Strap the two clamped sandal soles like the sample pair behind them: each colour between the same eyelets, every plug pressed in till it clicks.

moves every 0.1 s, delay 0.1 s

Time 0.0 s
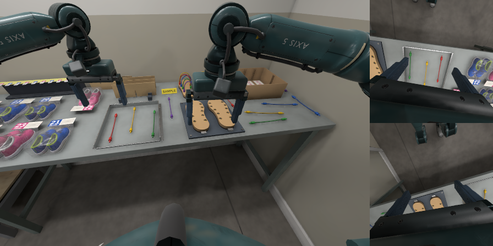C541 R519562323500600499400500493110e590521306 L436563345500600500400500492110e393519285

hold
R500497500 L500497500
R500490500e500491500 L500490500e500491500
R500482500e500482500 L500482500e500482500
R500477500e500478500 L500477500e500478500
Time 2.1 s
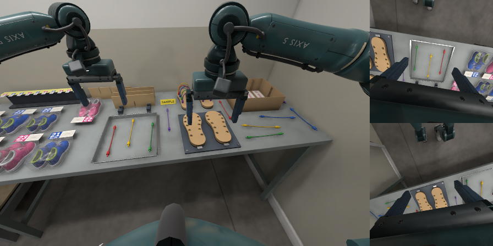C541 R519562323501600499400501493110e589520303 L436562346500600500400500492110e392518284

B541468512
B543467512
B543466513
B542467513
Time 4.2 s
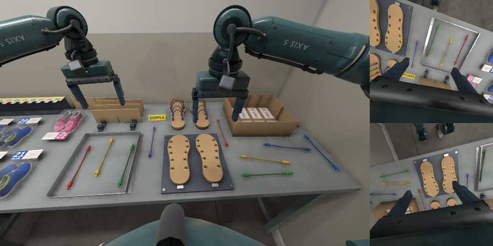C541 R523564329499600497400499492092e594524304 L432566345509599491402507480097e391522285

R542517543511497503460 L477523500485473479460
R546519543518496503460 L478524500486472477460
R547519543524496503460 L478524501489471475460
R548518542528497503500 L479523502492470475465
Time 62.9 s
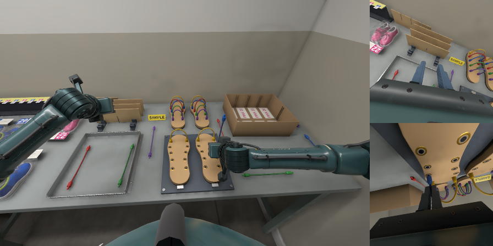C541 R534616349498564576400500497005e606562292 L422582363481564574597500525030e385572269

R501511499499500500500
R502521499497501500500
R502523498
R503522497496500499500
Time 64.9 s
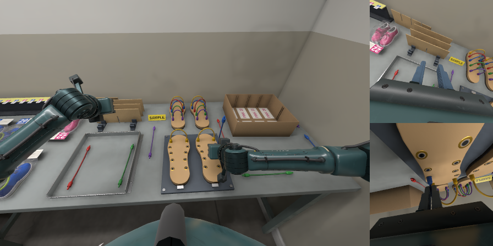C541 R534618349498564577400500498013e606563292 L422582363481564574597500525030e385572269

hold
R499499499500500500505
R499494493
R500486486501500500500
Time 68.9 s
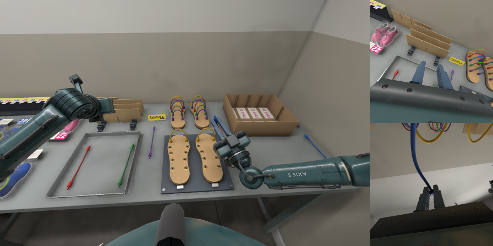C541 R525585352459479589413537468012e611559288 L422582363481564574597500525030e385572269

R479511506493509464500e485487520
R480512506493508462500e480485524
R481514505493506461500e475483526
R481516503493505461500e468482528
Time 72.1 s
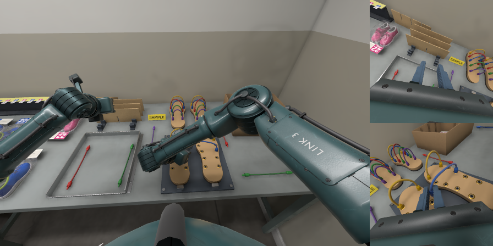C541 R506614348555550566577500436012e537543312 L422581363481564574597500525030e385572269

R525503517
R523504516
R515506511
R507507506
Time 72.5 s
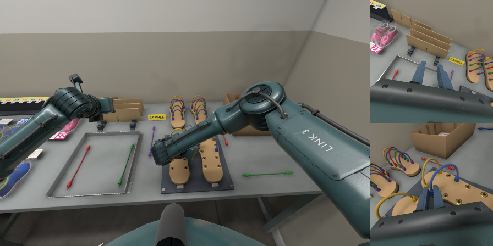C541 R516616355556550566576500436012e544542314 L422581363481564574597500525030e385572269

R503507503
R501507501
R500509500e496505499
R499510499e495505499
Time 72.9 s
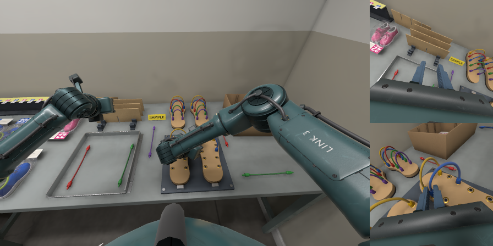C541 R517619356556550566576500436012e543544314 L422581363481564574597500525030e385572269

R500508499e497503499
hold
hold
hold
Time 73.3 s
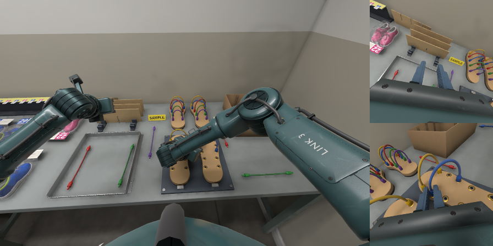C541 R517621356556549567576501435012e543545314 L422582363481564575597500525030e386572269

R500502500
R500500500499500500510
R500500500499500500507
hold
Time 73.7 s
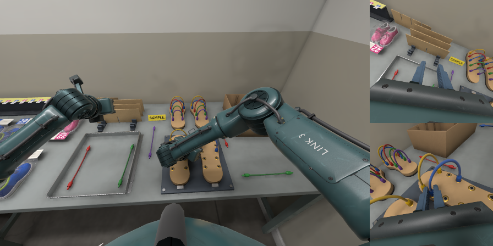C541 R517621356556549566576500436020e543545313 L422582363481564574597500525030e385572269

hold
R500498500
R499492500
R499487499
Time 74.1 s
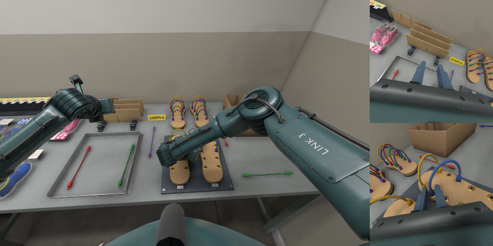C541 R517620356556550566576500436019e543544314 L422582363481564574597500525030e385572269

R499488499
R499492500
hold
hold
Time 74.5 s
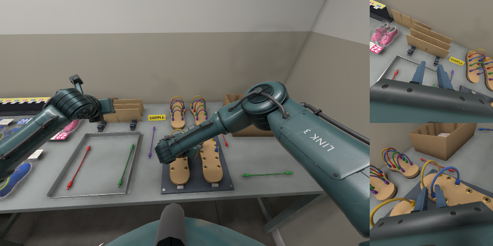C541 R516616355556550566576500436019e544542314 L422582363481564574597500525030e385572269

R500500500500500500482
hold
hold
hold
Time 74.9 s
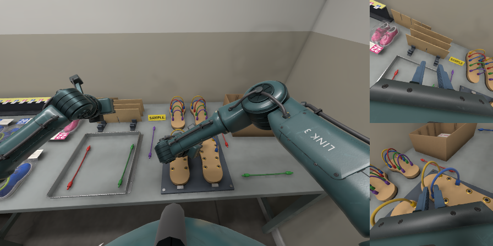C541 R516616355556550566576500436006e544541314 L422582363481564574597500525030e385572269

hold
hold
R500502500
R500511500499500501500
R501519500498499501500
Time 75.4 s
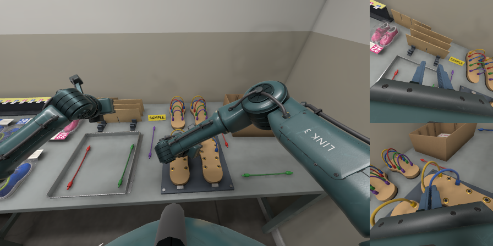C541 R516616356556550566576500435005e544542314 L422582363481564574597500525030e385572269

R502521499497499501500
R501521498
R501521498495500502500
hold
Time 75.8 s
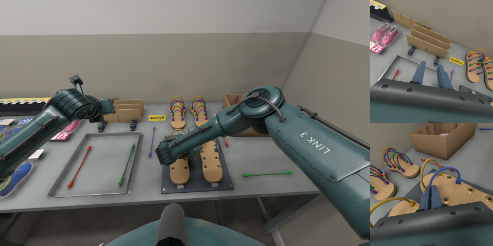C541 R517618357556548567576501435005e543545315 L422582363481564575597499525030e386572270

R500521497
R499519497
R500509498496499502500
R500500500497499502500
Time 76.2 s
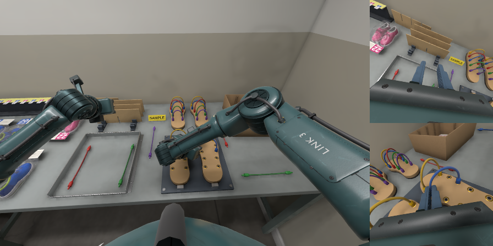C541 R516618356557548567576500435005e543544314 L422582363481564575597500525030e385572269

R500500501498499501500
R499502500
hold
hold
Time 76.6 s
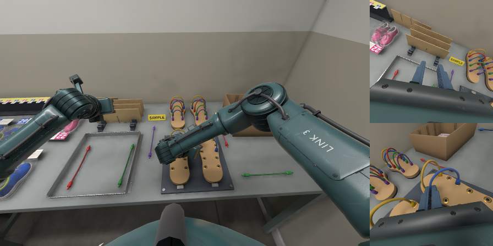C541 R516617356556549567577500436005e544543314 L422582363481564575597500525030e385572269

R500503500499500501512
hold
hold
hold
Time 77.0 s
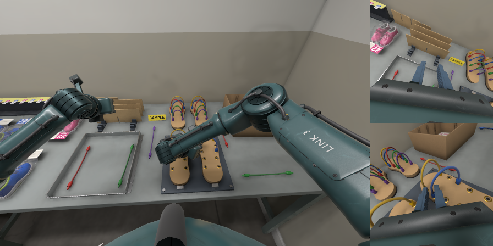C541 R516617355556550566576500436017e544543314 L422582363481564574597500525030e386572269

R499499498500500500505
R492494491
R487486483500500501500
R494475477498502505500e505481502
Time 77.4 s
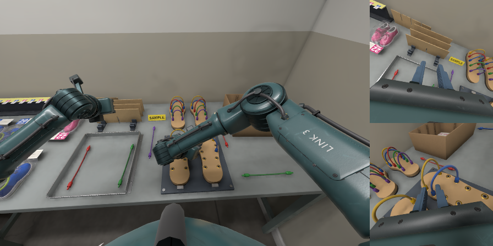C541 R513614351555551566577501436022e543541314 L422582363481564574597500525030e386572269

R508468476496505511500e526472504 Le500499501
R532471481496510520500e560473503
R553477487496515528500e588475495
R563483491499518530500
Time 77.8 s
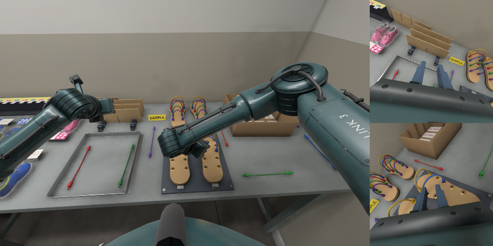C541 R526602343547569556564517425022e567529314 L422582363481564574597500525030e385571269

R565487492503519528500
R565490494507520524500
R565493495509522520500
R566496495510525515500e560505454
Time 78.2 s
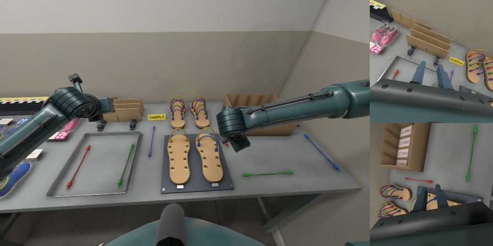C541 R554597340534580550528543414022e604528298 L422581363481564575597500525030e385571269

R566498495510527512500e548505454
R565499496509529509500e537508458
R566501496507531507500e530508461
R566502496505532505500
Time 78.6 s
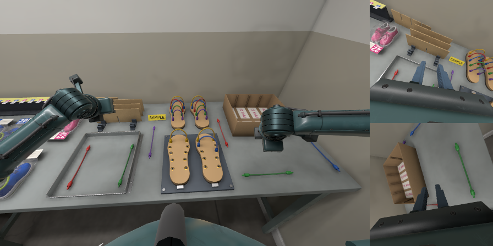C541 R579596339541579546488555417022e619531283 L422582363481564574597500525030e385572269

R565504496504534504500
R564506497501535504500
R565508497498536504500
R564510496496537505500
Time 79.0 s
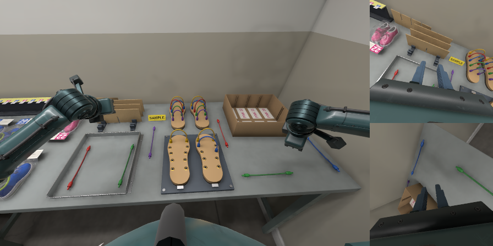C541 R612600337555581519440554441022e627535270 L422582363481564574597500525030e385572269

R562512496494537505500e497500505
R558515496492534506500e494500512
R554517497492530507500e491504518
R548521496493525507500e489507521
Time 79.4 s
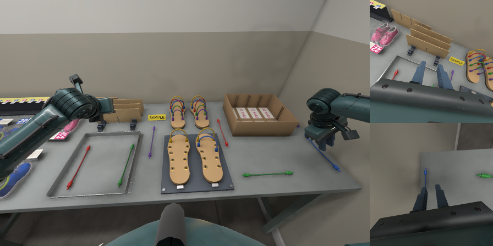C541 R638606335547586482413542475022e625535275 L422582363481564574597500525030e385571269

R541525497494520506500
R532527497495514504500
R521526498497507502500
R511520499
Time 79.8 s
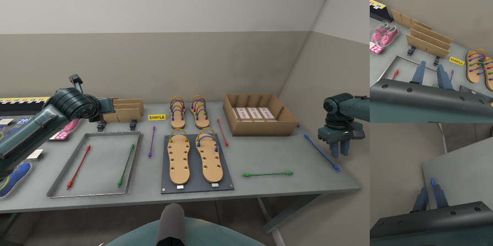C541 R652617333535587465406535493022e619542284 L422582363481564574597500525030e385571269

R504509499
R501502500
hold
hold
hold
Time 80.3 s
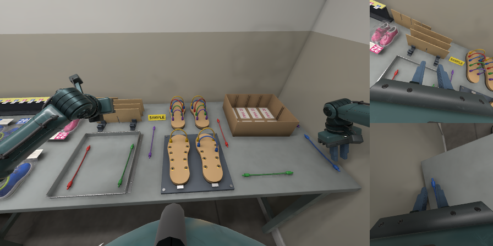C541 R654619333535587466407535493022e618543285 L422582363481564574597500525030e385571269

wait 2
R502511496500501500500
R505521492
R506525490
R505522491
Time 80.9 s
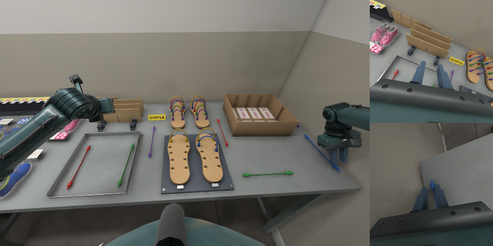C541 R655625331535587465407535494022e618546284 L422582363481564574597500525030e385571269

R504515494500501500500
R502509497
hold
R502505499500500500479
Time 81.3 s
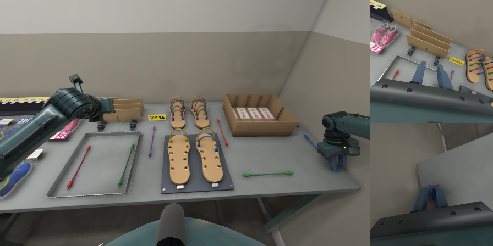C541 R657630329535587465407535495021e618548285 L422582363481564575597499525030e386572269

hold
hold
hold
hold
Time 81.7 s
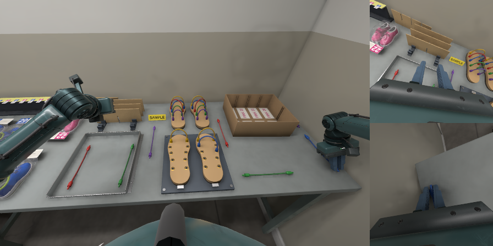C541 R656630329534587465406535494012e618548285 L422582363481564574597499525030e386572269

hold
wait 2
R498494496
R492484493499498501500
R476477488496493507500e515481480
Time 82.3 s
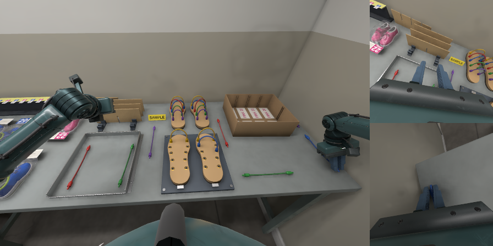C541 R655628328535587465406535494012e620546281 L422582363481564574597500525030e385571269

R463478484494489514500e514481481
R459492487495485520500e511491483
R463507493497484523500e506500489
R476516498498490517500
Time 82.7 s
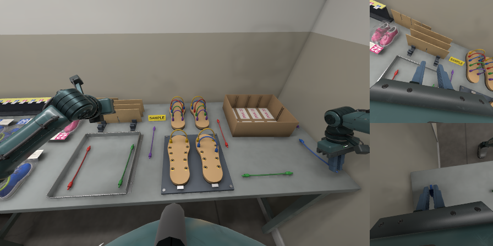C541 R640623323521591465404512474012e625541274 L422582363481564574597500525030e385572269

R490518501500496509500
R497513501
hold
hold
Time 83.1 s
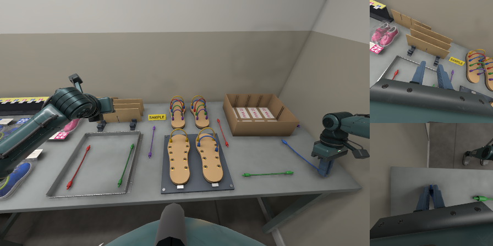C541 R636628322512593465405500468012e624543275 L422581363481564574597500525030e385571269

hold
R500500501500500500510
R500500501500500500504
hold
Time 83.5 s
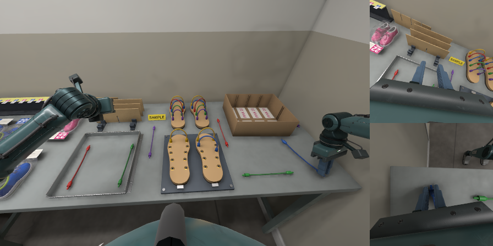C541 R636628323512593465405500468016e624543275 L422581363481564574597500525030e385571269

hold
R499495501500500500506
R498487504
R496479509496501497509
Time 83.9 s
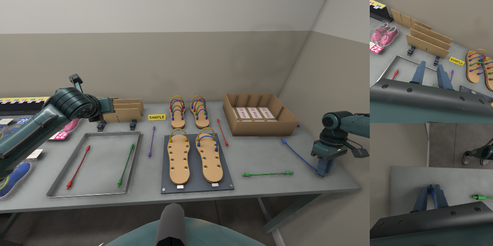C541 R635626324512593466405500468022e625542275 L422581363481564574597500525030e385571269

R493475517489503492500
R492480522484503491500
R493492520483501494500
R495503515485498498500
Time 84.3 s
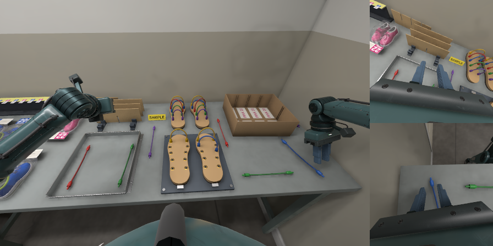C541 R633618331519584449404504471030e617543287 L422581363481564574597500525030e385571269

R497509510490498500500
R499509506494499501500
R501505502
hold
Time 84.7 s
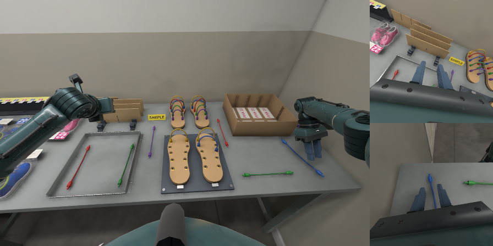C541 R631621335520576439405499468030e598553301 L422581363481564574597500525030e385571269

R501500500
hold
hold
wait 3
R505505489
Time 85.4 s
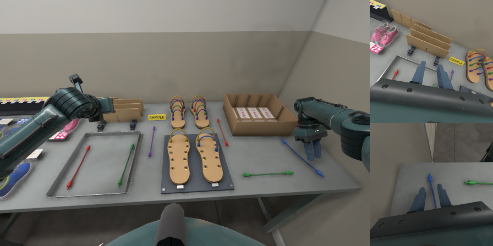C541 R631621335520577439405500468030e598553301 L422581363481564574597500525030e385571269

R509510478
R510517476
R507522481500500500491
R503519489e502504496
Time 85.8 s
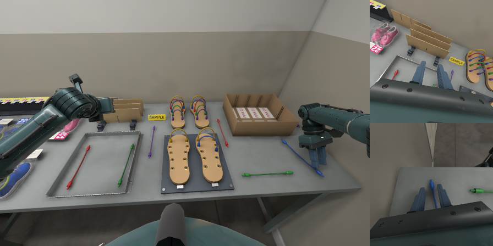C541 R635627327520576439405500468029e608553294 L422581363481564575597500525030e385571269

R501511497
hold
hold
hold
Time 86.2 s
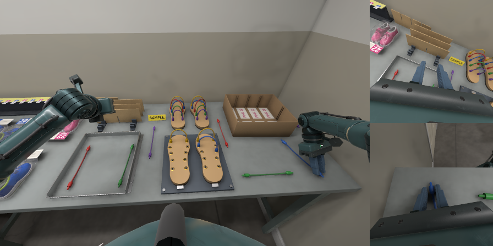C541 R635631325521576439405500468021e607554295 L422582363481564574597500525030e385572269

R500501500501500500479
hold
R500501500500500500500
hold
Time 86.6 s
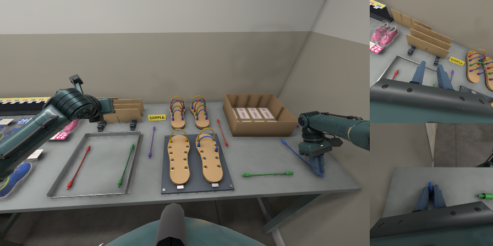C541 R635631325521577439405500468013e608553294 L422582363481564574597500525030e385572269

hold
hold
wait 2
R500489499
R498476499500499500500
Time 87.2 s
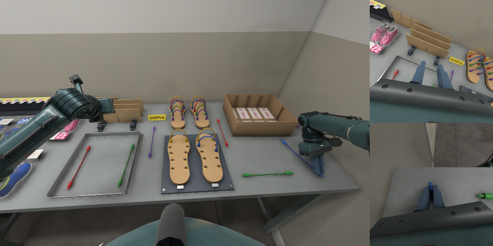C541 R635629324521577439405500468012e608552293 L422582363481564574597500525030e385572269

R492466498502495501500
R485462496504490501500
R479464495506484502500
R474470496508478502500
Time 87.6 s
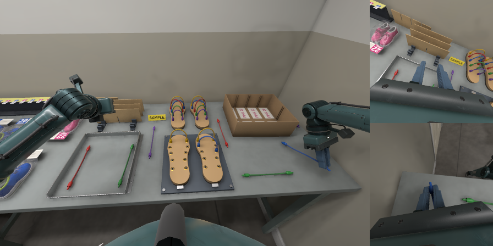C541 R629614323528581448411501454012e619540283 L422582363481564575597500525030e385572269

R468475497511474501500
R460479498515472500500
R453482500517471499500
R446486502520474498500e504494490
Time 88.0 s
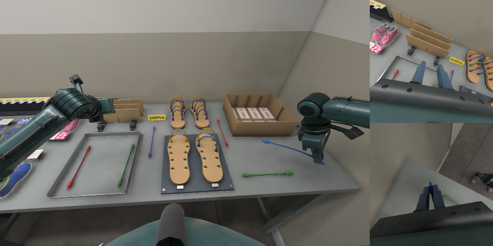C541 R612604323544588482437516424012e627536271 L422582363481564574597500525030e385572269

R440490505523478498500e500496500
R436493507524484499500e494497513
R436496509523490501500e486499526
R437499512522496504500e479500535
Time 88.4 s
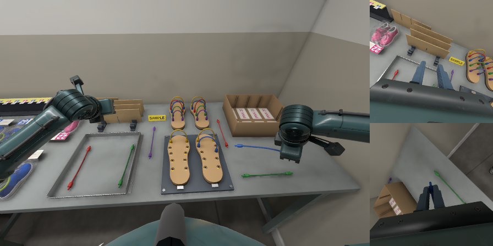C541 R585601326545586525458545421012e624534277 L422582363481564574597500525030e385572269

R438500513522501508500e472502539
R438502514520505512500
R438504516519508516500
R439505517517509520500
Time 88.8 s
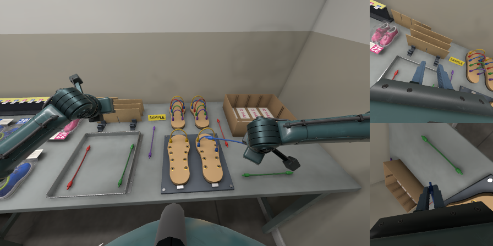C541 R561601331536581547448559438012e614535290 L422582363481564575597500525030e385571269

R440506518516510523500
R441507520515510527500e474518519
R441509521514509529500e476520515
R442510522512508531500e479525510
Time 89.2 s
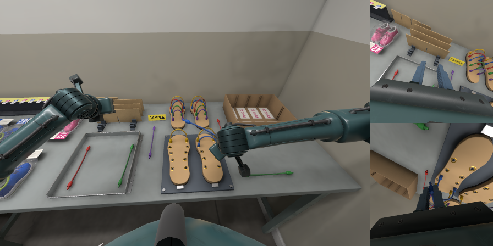C541 R531604340512576563417543464012e597545303 L422582363481564574597500525030e385572269

R443512523510507532500e482529506
R448514524509504530500e482529503
R455515522507503526500
R469515518505502517500
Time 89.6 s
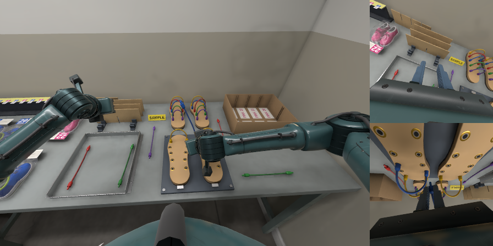C541 R508610349485567573404507475012e589558305 L422582363481564574597500525030e385572269

R482514513503500508500
R493509507
hold
R501501501
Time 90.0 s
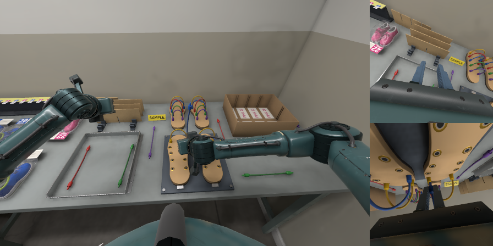C541 R502614353481564574403500475012e586562305 L422582363481564574597500525030e385572269

hold
hold
hold
hold
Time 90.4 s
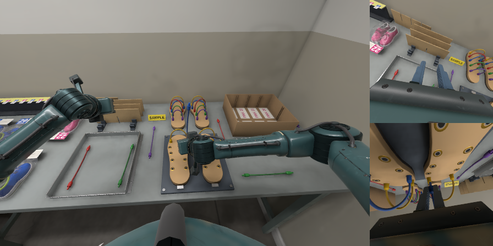C541 R503614353481564574403500475012e586562305 L422582363481564574597500525030e385572269

hold
hold
R500506500
R500512500
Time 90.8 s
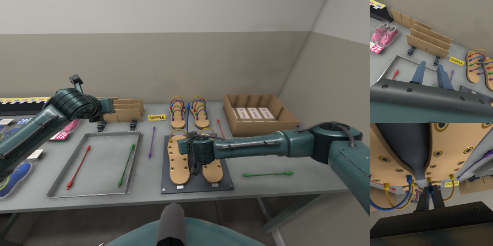C541 R503615353481564574403500475012e586562305 L422582363481564574597500525030e385572269

R500513500
R500511500
R500509500
R500508500
